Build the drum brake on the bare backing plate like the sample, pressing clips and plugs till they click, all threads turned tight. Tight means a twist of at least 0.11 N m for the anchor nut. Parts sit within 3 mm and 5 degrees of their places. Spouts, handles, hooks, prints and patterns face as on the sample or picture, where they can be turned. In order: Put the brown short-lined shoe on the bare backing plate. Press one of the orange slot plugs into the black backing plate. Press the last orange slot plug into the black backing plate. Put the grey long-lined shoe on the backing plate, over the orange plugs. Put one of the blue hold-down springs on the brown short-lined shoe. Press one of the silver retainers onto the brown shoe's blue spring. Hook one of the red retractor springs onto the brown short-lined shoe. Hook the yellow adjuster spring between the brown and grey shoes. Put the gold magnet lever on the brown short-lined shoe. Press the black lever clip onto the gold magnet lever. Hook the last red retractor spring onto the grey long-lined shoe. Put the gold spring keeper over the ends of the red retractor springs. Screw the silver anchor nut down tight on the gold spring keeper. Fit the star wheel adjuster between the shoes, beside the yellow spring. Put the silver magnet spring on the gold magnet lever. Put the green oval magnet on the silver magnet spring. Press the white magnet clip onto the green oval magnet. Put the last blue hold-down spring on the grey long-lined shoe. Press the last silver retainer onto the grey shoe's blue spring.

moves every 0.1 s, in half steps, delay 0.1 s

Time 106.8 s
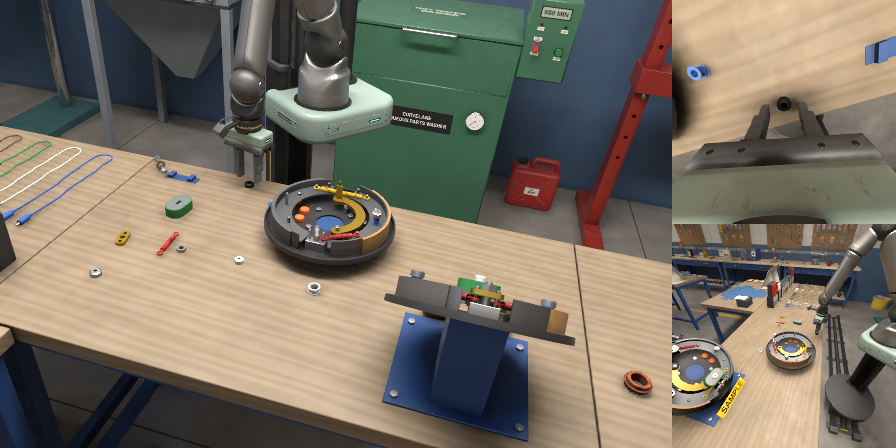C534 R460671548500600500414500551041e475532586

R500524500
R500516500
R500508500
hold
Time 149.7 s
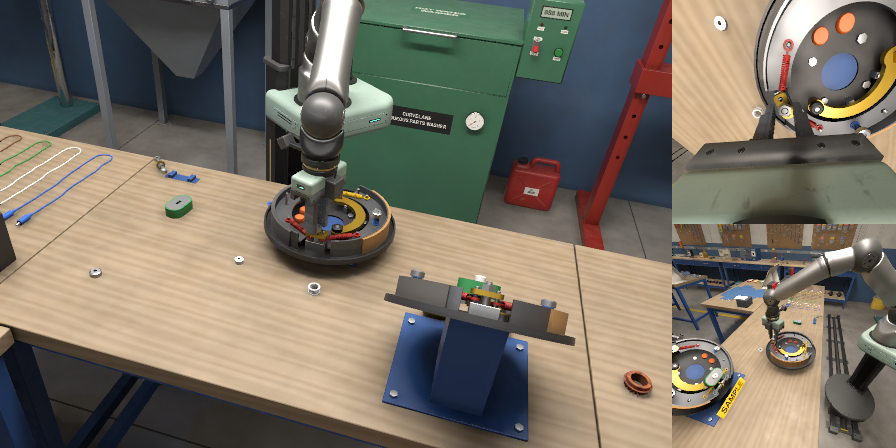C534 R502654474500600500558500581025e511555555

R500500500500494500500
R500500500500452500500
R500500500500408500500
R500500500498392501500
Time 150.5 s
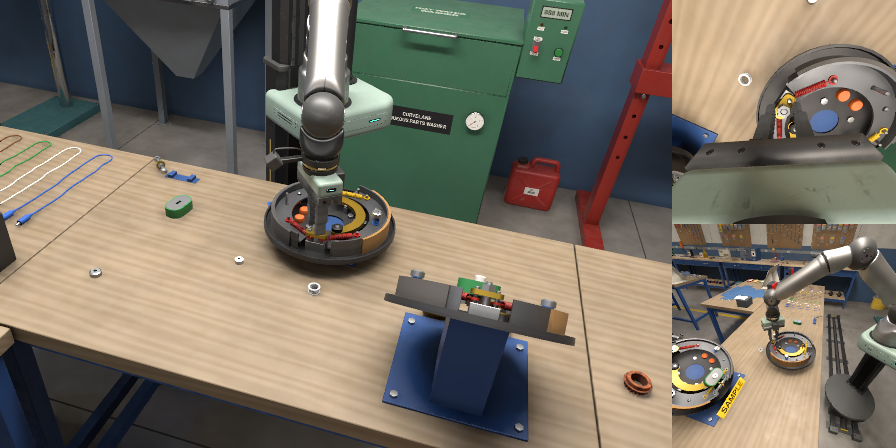C534 R502654474500600499452501588025e503554555

R500500500501388502500
R500500500501386502500
R503500500500386500500
R500500500500388500500
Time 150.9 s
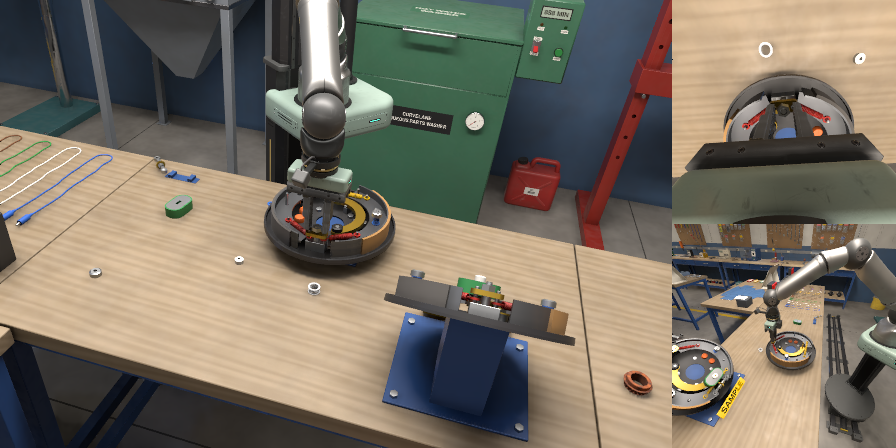C534 R502654474500600500402500519025e495555555

R500500500500388500500e462510499
R500500500500388500500
R498500501500388500500
R500502500500388500500
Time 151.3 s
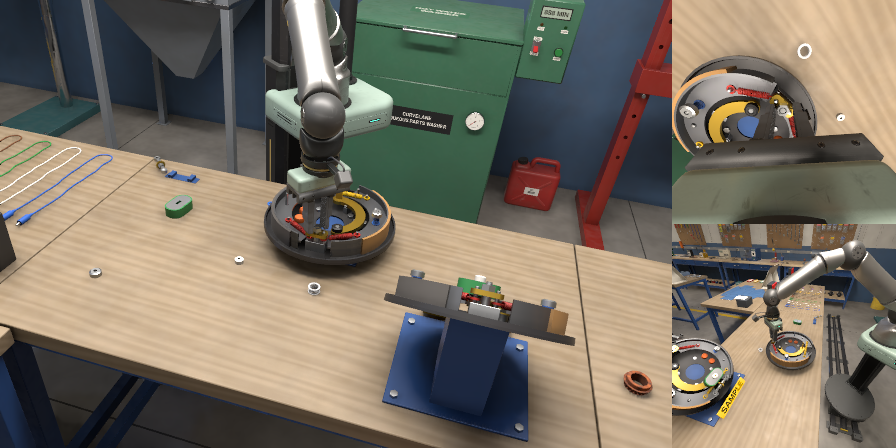C534 R502654474500600500422500437025e488557554

R499502498500388500500
R500500500500388500500
R501500502500386500500
R500500500498388501500e466516498
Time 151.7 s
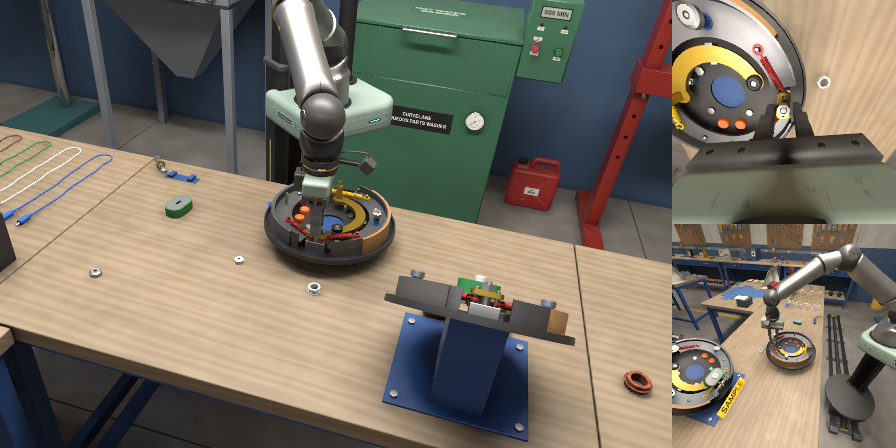C534 R502655474500600500498500400025e481559554

R500500500498388501500
R500500500500388500500
R500500500500386500500
R499502498500388500500
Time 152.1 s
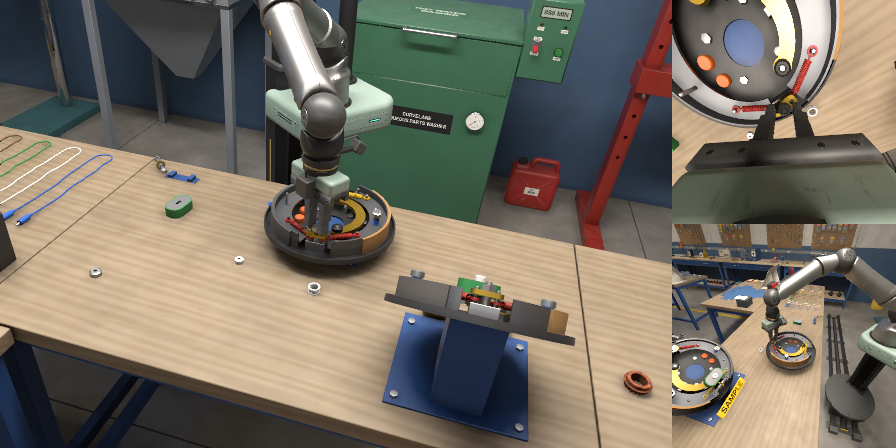C534 R503654474500600500575500434025e474563554

R500502500500396500500
R502500499500436500500
R500500500500478500475
hold
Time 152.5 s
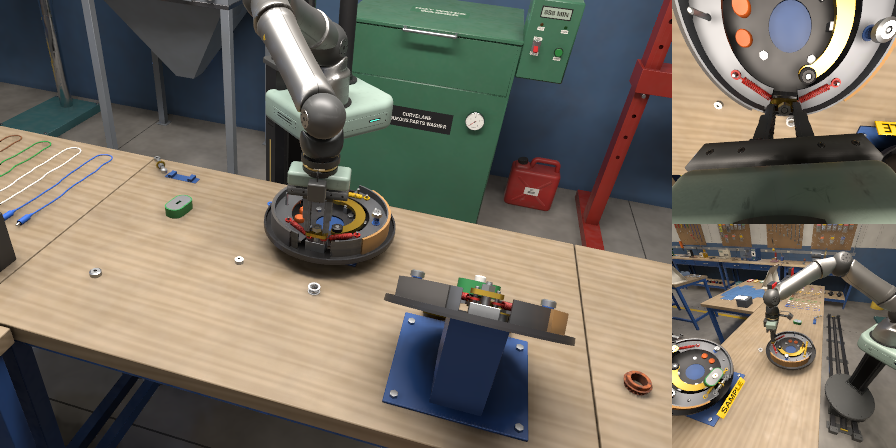C534 R502654474500600500599500490022e470566553

R498502501
hold
R498502501500508500500
R498502501500550500500e506496501
R498502501500592500500
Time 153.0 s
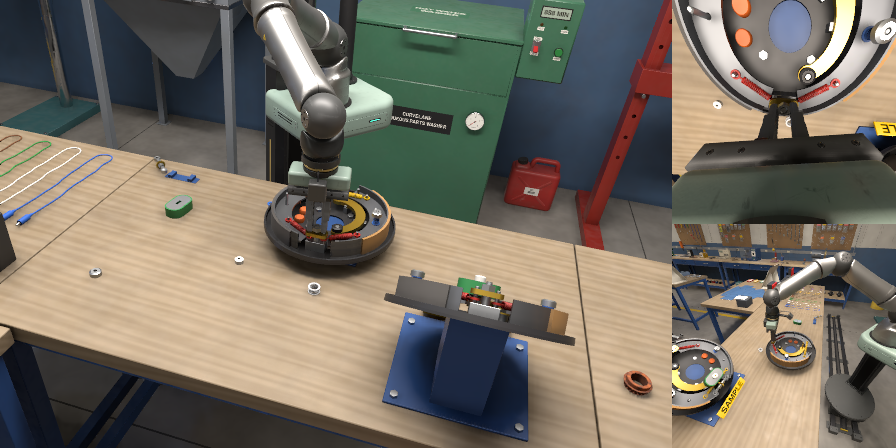C534 R503654474500600500599500488016e470566553

R498502501500610500500
R498502501500614500500
R500502500500614500500
R500502500500614500500e524486499
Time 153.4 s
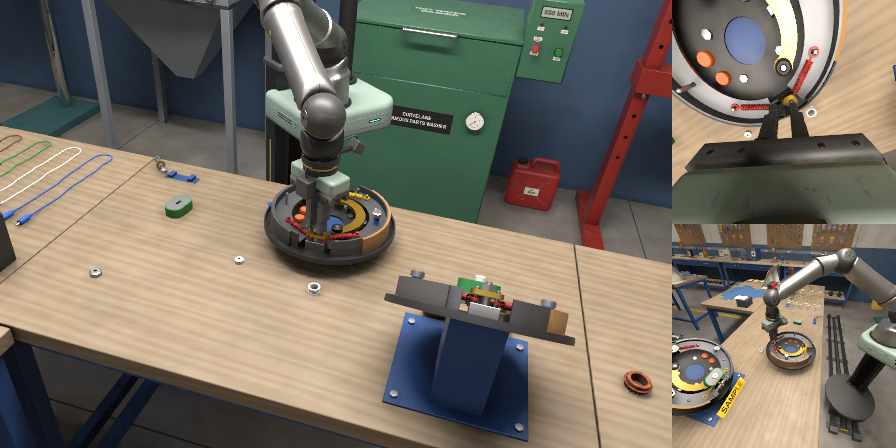C534 R502654474500600500562500422016e475562554

R500502500502614499500
R500502500502614499500
R500502500500612500500
R502502499500612500500
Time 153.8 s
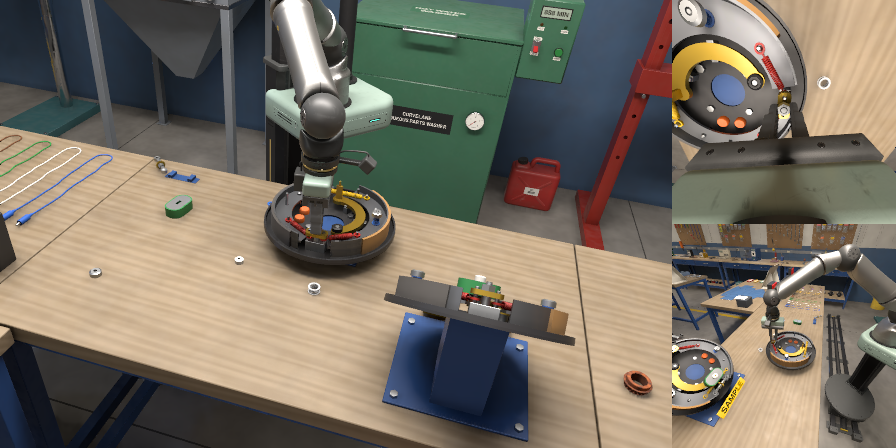C534 R502655474500600500479500402016e481559554

R500502497500614500500
R500502497500612500500
R500502497500612500500e526494501
R500502497500612500500
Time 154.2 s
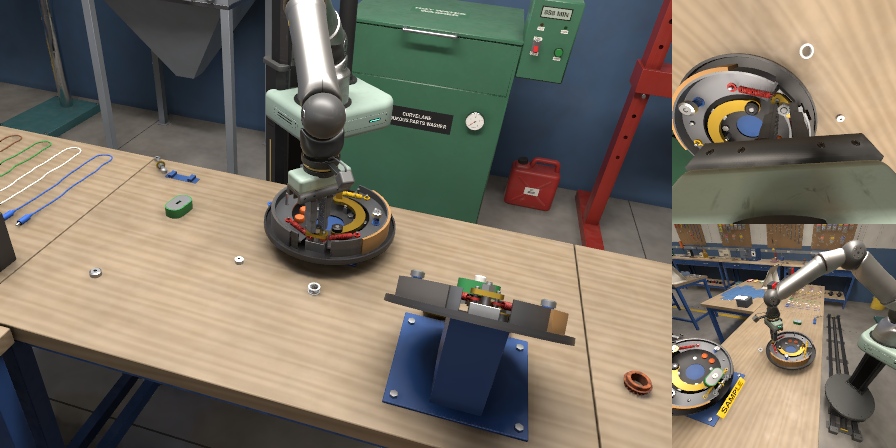C534 R503655474500600500412500453016e489556554

R499502496500612500500
R498502497500612500500
R498502497500614500500
R498502497500614500500
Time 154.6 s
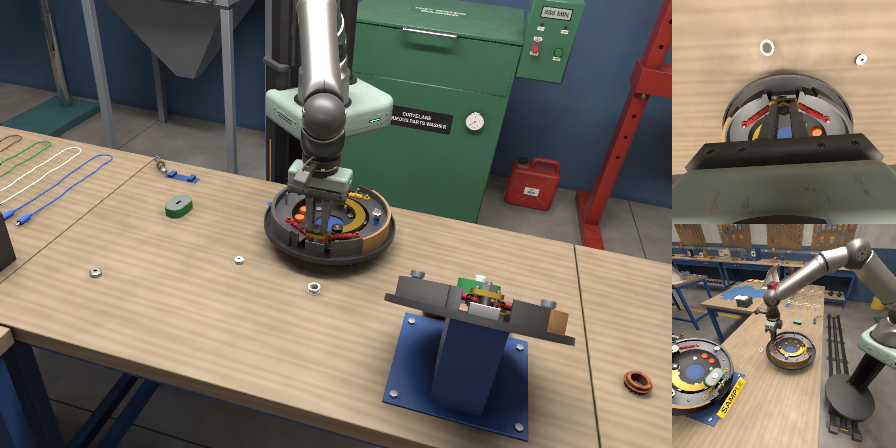C534 R503655474500600500407500537016e496555554

R498502497500612500500
R496502498498612501500
R496502498498612501500e527500500
R496502498500612500500
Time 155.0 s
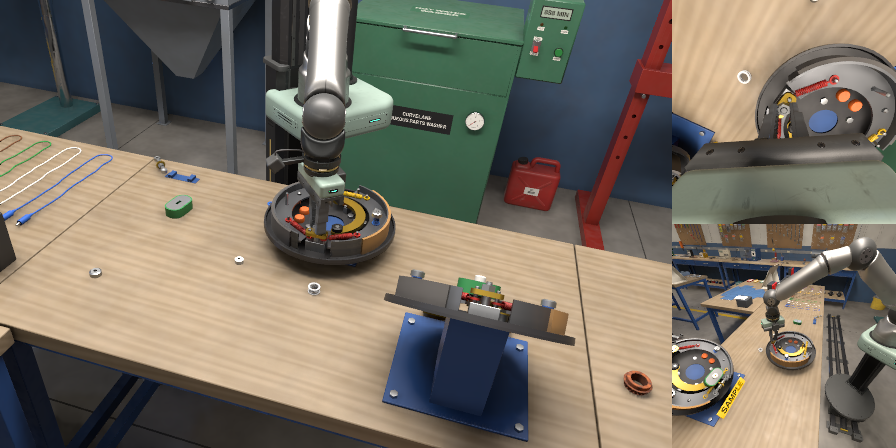C534 R503655474500600500469500595016e504554555

R496502498500612500500
R497502500500606500500
R496502501501566502500
hold
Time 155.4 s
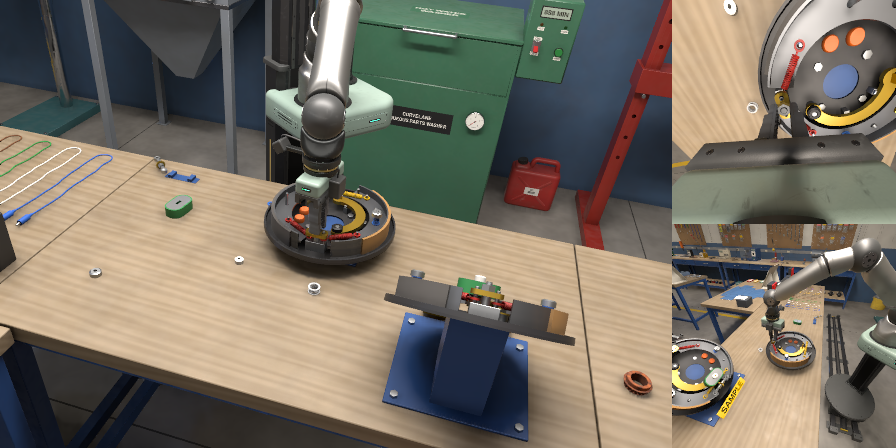C534 R503655474501600500551500586016e510555554

R496502501
hold
R496502501500500500510
R496502501500500500509
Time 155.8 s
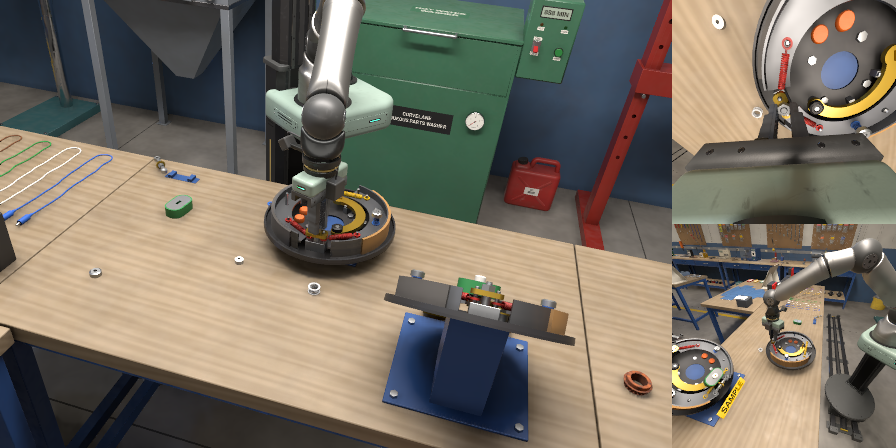C534 R503655474501600500559500581016e511555554

hold
hold
R502500499501490502500
R500500500500450503500
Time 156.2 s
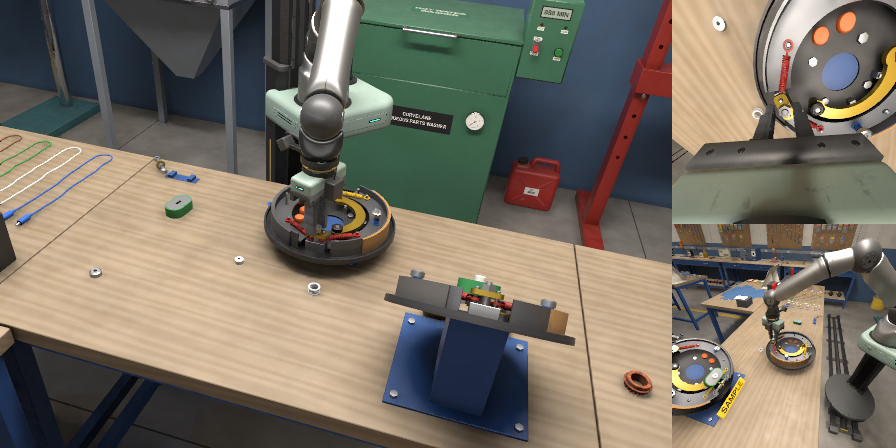C534 R502655474500600500558500582025e511555554

R500500500498408501500
R500498500500390500500
R500500500500388500500e460498500
R500500500500388500500
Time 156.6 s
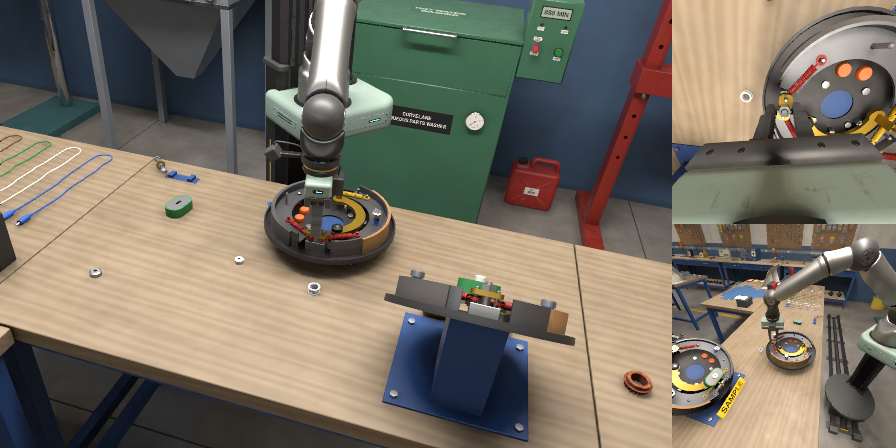C534 R502655474500600500493500600025e507555554

R500500500500388500500
R503500500500388500500
R500500500500388500500
R498500501501388502500
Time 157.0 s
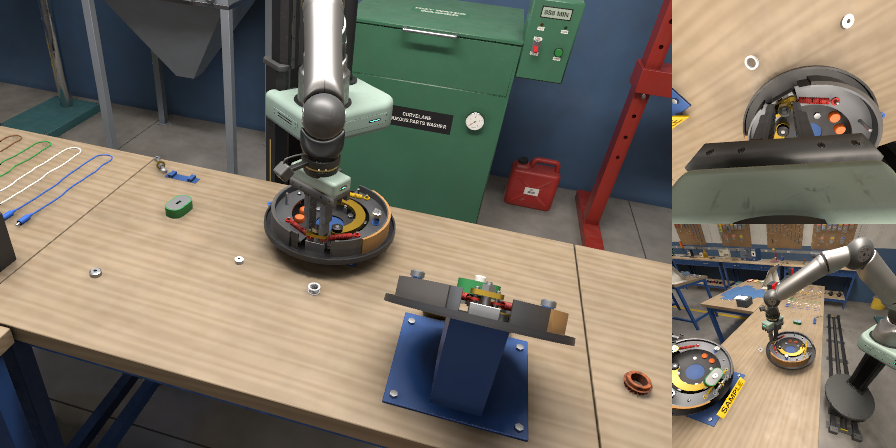C534 R503655474500600499419501559025e499554555

R500500500501388502500
R500500500500388500500e462508499
R500500500500388500500
R500500500500386500500
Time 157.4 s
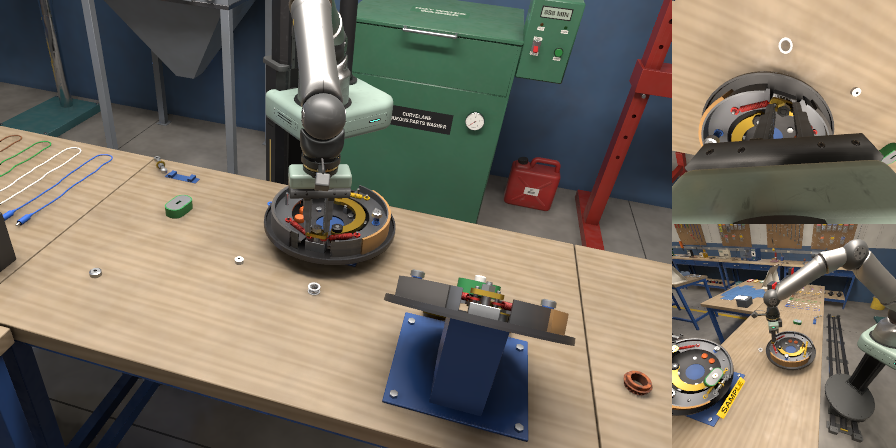C534 R502655474500600500403500476025e491556554

R502500499500388500500
R500500500500388500500
R498500501500388500500
R500500500500388500500
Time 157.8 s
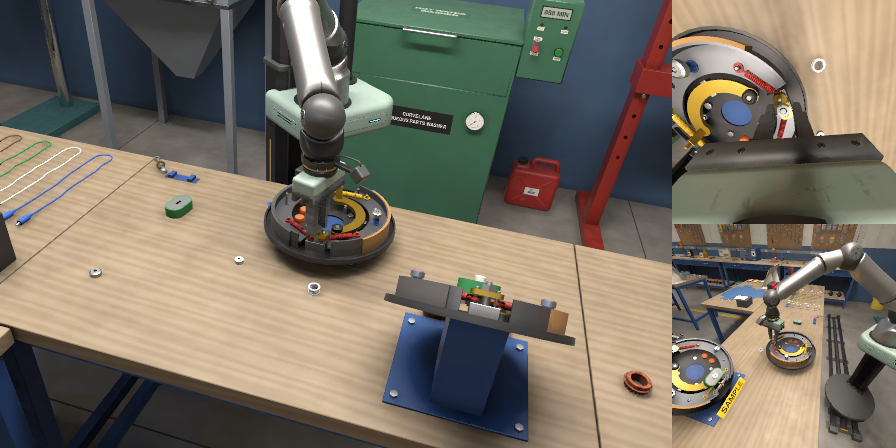C534 R503655474500600500456500410025e485558554

R500500500500386500500e466516498
R500500500498386501500
R500500500498388501500
R500500500500388500500
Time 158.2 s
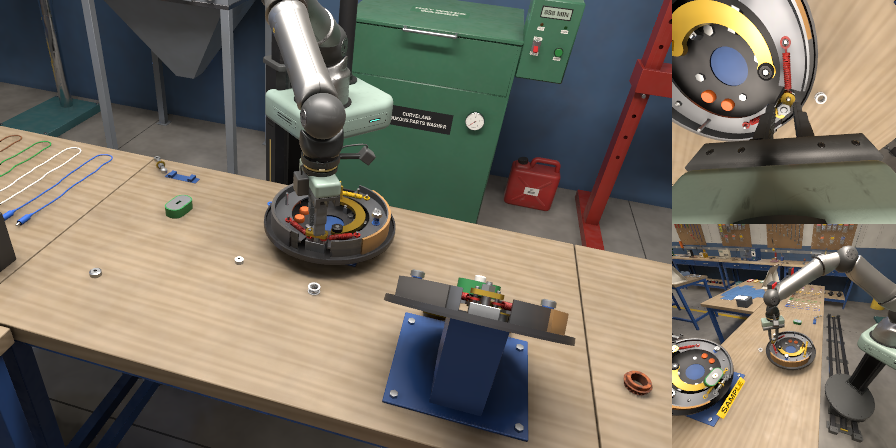C534 R502655474500600500541500409025e478561554

R500500500500388500500e469522498
R500500500500388500500
R500500500500394500500
R500500500500436500500
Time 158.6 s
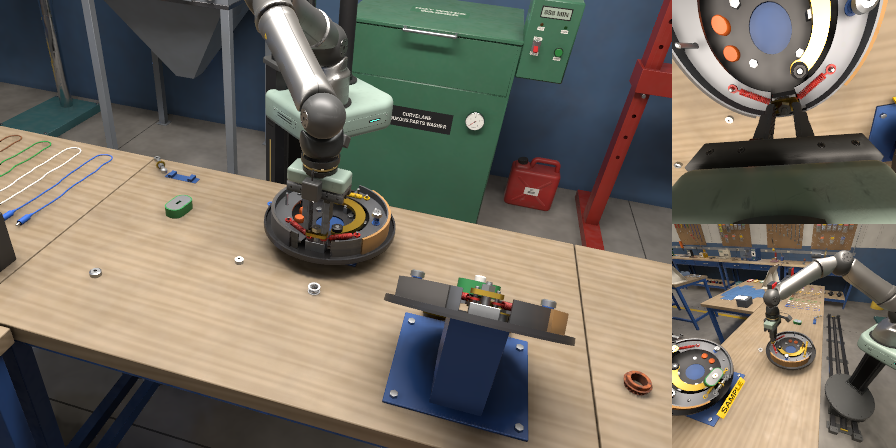C534 R503655474500600500596500472025e471565554

R500500500500480500475
hold
hold
hold
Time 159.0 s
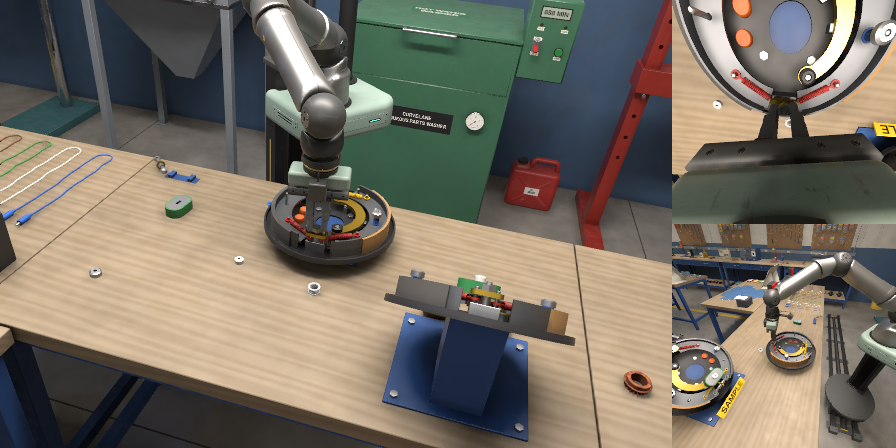C534 R503654474500600500600500490016e470567553

R497502500500508500500
R497502500500548500500
R498502501500592500500
R498502501500610500500e521482502
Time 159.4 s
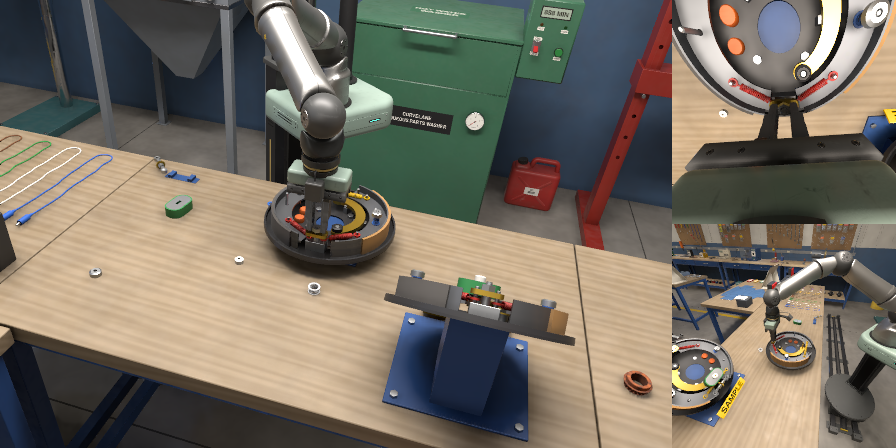C534 R503655474500600500594500465016e471566554

R500502500500612500500
R500502500500614500500
R500502500500614500500
R499502498500612500500
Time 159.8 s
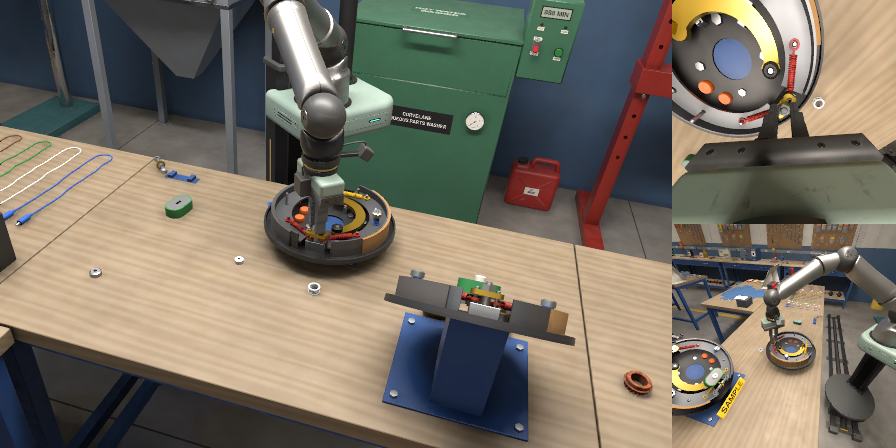C534 R503655474500600500533500406016e477561554

R499502498500612500500e524490499
R499502498500612500500
R499502498500612500500
R499502498500614500500
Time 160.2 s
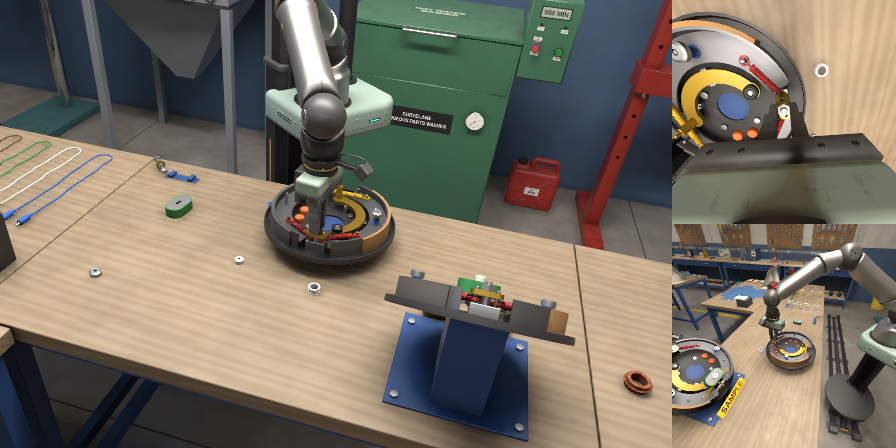C534 R503655474500600500450500414016e483558554

R499502498500614500500
R499502498500612500500
R499502498499612498500
R499502498499614498500
